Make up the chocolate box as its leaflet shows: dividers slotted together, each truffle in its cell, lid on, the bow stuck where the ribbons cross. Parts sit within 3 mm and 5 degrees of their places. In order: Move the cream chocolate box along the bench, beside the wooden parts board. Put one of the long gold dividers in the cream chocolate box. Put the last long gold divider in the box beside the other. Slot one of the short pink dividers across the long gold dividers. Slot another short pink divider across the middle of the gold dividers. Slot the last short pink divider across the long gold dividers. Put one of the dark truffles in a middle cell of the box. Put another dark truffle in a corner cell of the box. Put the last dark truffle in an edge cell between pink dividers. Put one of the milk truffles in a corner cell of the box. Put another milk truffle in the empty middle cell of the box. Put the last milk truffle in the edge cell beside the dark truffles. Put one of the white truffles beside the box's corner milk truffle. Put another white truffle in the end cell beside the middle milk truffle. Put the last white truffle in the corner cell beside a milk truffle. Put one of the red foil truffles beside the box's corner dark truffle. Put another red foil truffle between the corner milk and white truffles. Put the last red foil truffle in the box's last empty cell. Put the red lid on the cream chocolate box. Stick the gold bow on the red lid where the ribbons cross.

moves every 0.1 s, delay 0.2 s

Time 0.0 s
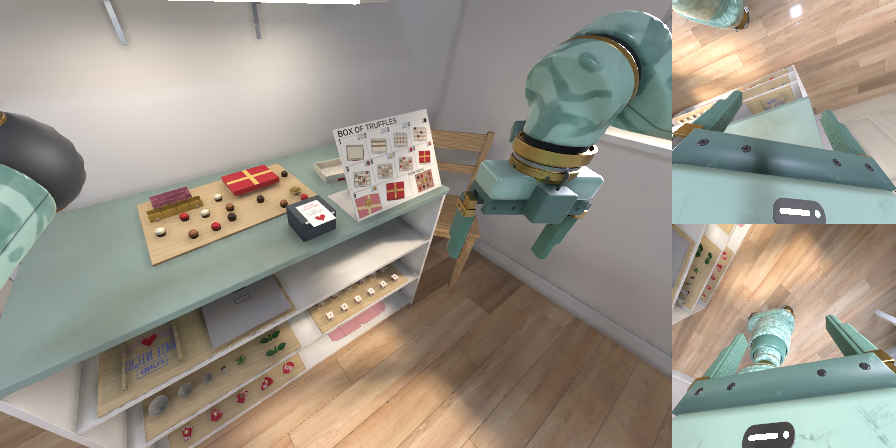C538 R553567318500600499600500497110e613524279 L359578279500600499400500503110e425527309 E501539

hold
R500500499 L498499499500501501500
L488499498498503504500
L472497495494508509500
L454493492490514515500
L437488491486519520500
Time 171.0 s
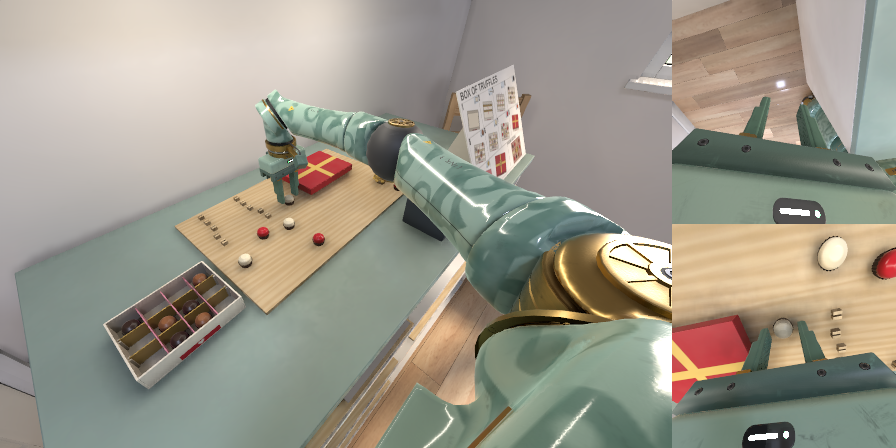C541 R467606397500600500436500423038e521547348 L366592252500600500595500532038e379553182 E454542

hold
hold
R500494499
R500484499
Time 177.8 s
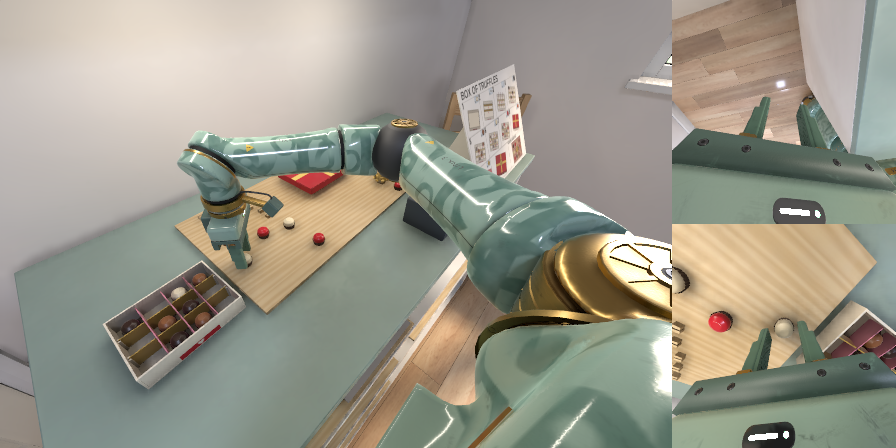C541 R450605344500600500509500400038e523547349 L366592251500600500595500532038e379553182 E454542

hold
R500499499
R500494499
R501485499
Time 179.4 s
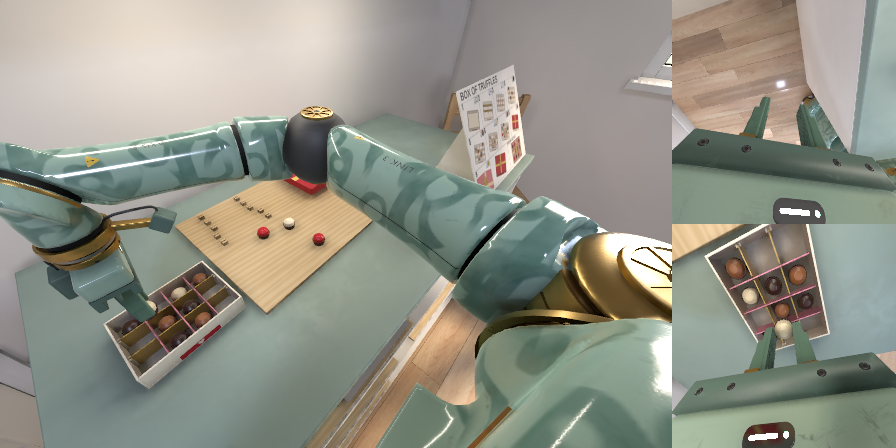C541 R421594305501600500572500430025e489538331 L366592252500600500595500532038e379553182 E454542

R498509496500497501500
hold
R500500500
hold
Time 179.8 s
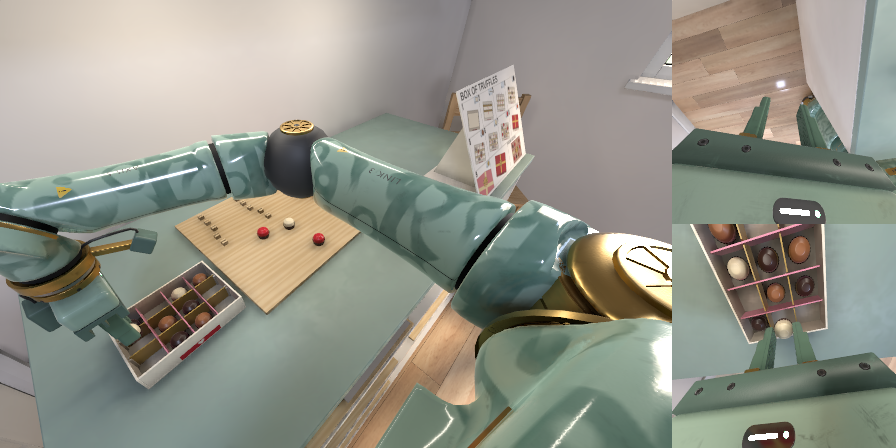C541 R419598302500600500577500436025e486540329 L366592252500600500595500532038e379553182 E454542

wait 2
R501505500
R500510500
R500511500
R500510500
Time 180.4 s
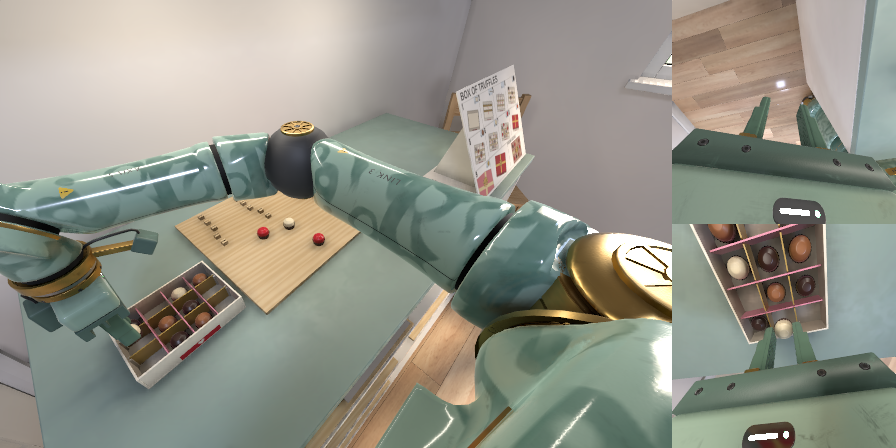C541 R419599302500600500576500436025e486542329 L366592252500600500595500532038e379553182 E454542

R500507500
R500504500
hold
hold
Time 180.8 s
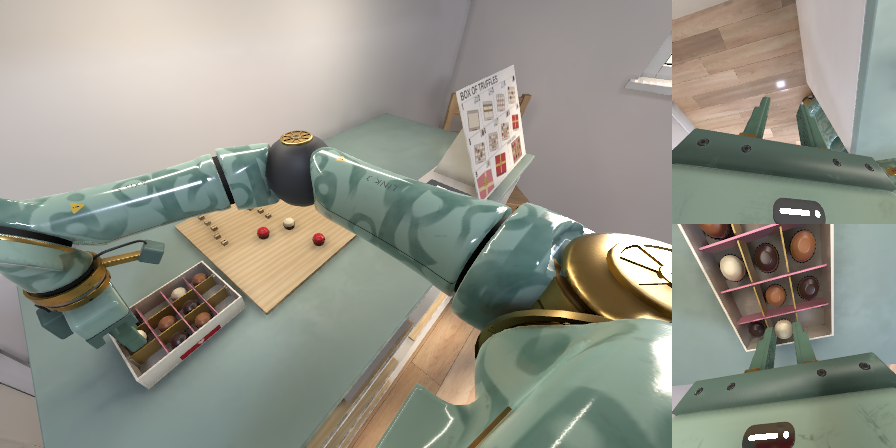C541 R419603302500600500576500436025e486544329 L366592251500600500595500532038e379553182 E454542

hold
R501500500500500500513
hold
hold
hold
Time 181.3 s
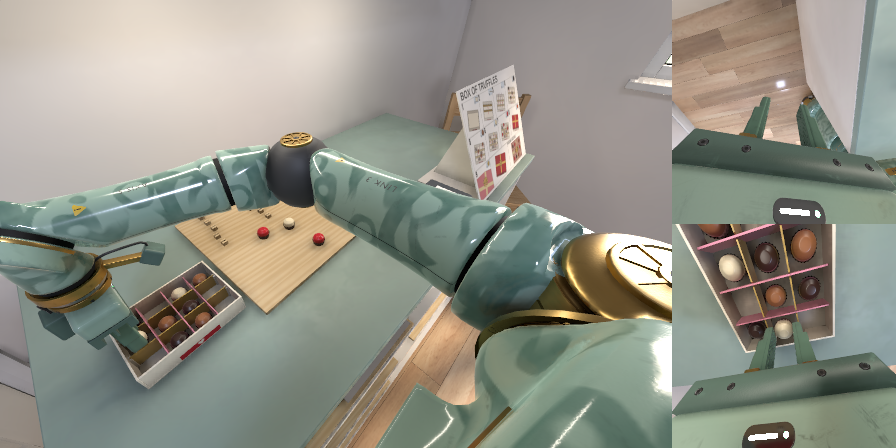C541 R419604302500600500576500436037e486544329 L366592252500600500595500532038e379553182 E454542

R501495500
R501487500e500496501
R507483509
R517483524
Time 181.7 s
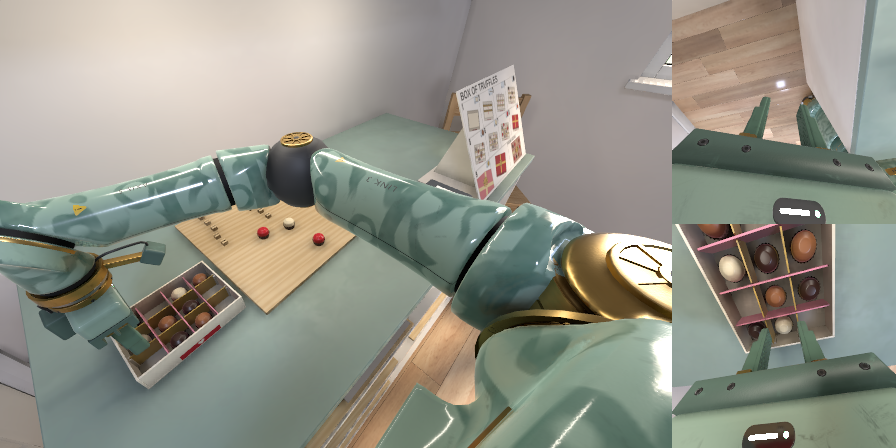C541 R419602302500600500576500436038e486543329 L366592251500600500595500532038e379553182 E454542

R527488536
R532494545
R534497548
R536499550
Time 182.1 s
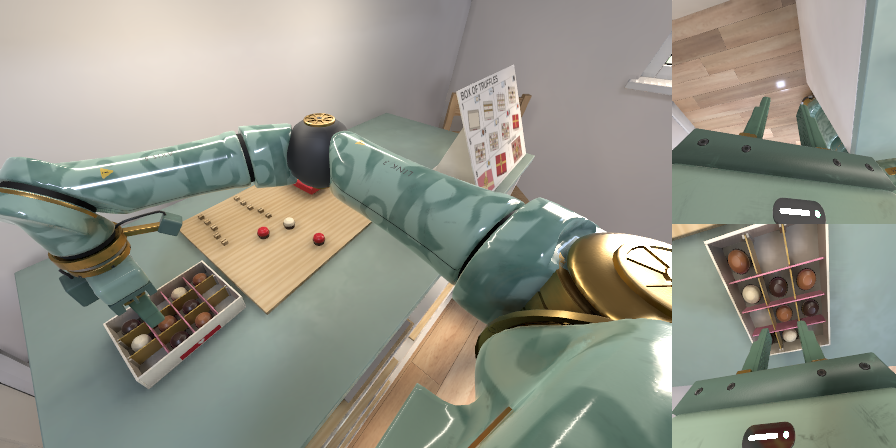C541 R427596314499600500576501435038e499539339 L366592251500600500595500532038e378553182 E454542

R536499550
R535499550
R535500550e539500513
R535500550e537501510
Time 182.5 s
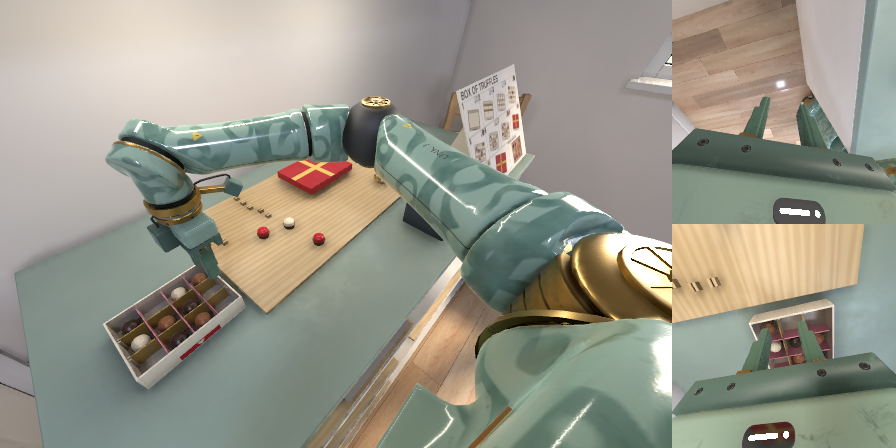C541 R443596335499600500576500436038e517538347 L366592251500600500595500532038e379553182 E454542

R535500550
R535499550
R532501544
R528504538
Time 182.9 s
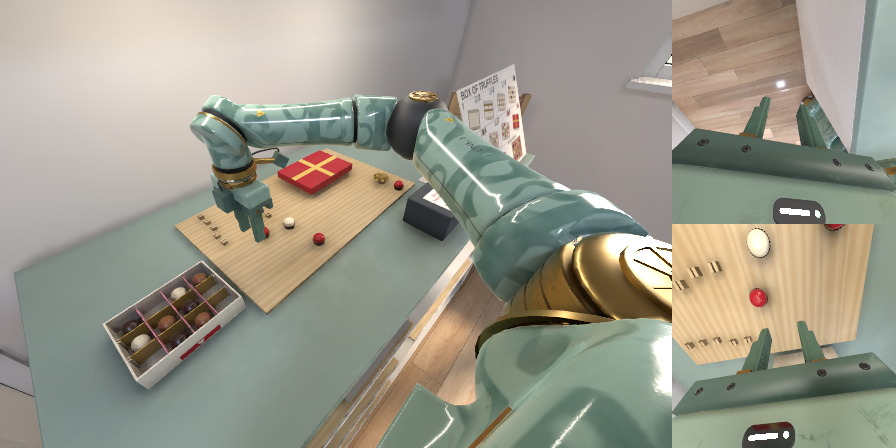C541 R459596357500600499576500436038e533538351 L366591251500600500595500532038e378553182 E454542

R520507528
R511509515
R504507506501500500500
R501503501
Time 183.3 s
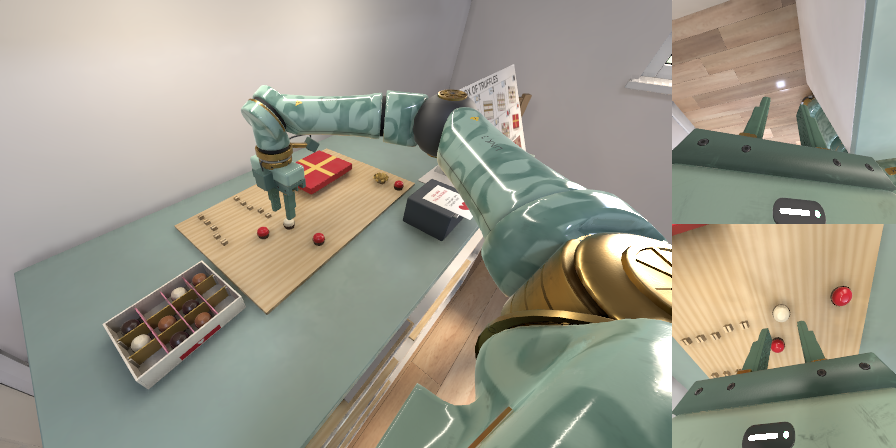C541 R470598372500600499576500436038e539539351 L366592251500600500595500532038e378553182 E454542

hold
hold
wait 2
R500504499
R500509499
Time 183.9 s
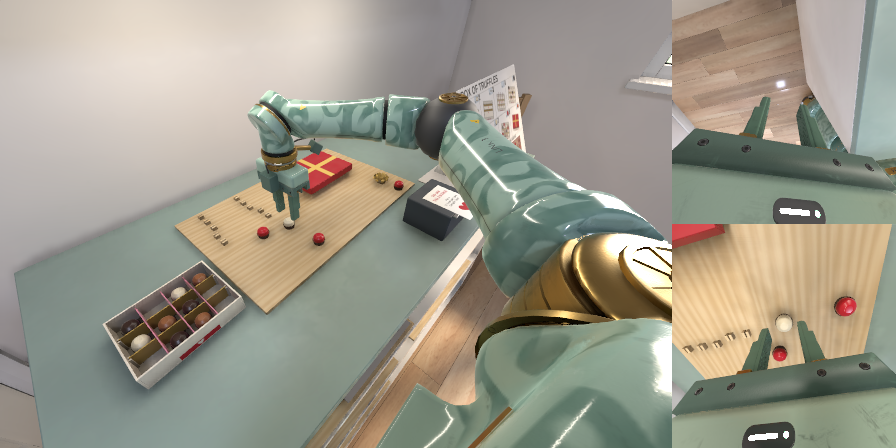C541 R470600373500600500576500436038e540539351 L366592251500600500595500532038e379553182 E454542

R500511499
R500509499
R500507499
R500504500
